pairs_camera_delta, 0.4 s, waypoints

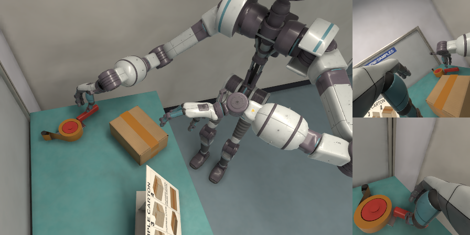R -470 -57 1301, -31 76 57, -77 -55 32, 36, tips 22 32 152, 30 87 154, 6 91 154. L 5 28 1040, -59 55 60, 80 25 55, 119, tips 21 14 152, 30 -128 154, 5 -130 154. Base. Camera 1137, 11 -60 -79

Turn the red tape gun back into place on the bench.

R: position x=-14 y=+40 z=+38 rotation rx=-0.6 ry=-0.7 rz=+0.1 grip=+3 thumb thumb_x=+0 thumb_y=-4 thumb_z=+1 index index_x=+0 index_y=+1 index_z=+1 middle middle_x=+0 middle_y=-3 middle_z=+0 | L: position x=+1 y=+0 z=+0 rotation rx=+0.0 ry=-0.1 rz=+0.0 thumb thumb_x=+0 thumb_y=+0 thumb_z=+0 index index_x=-1 index_y=-1 index_z=+0 middle middle_x=+0 middle_y=+0 middle_z=+0 | base forward=+0 left=+0 turn_left=+0.0
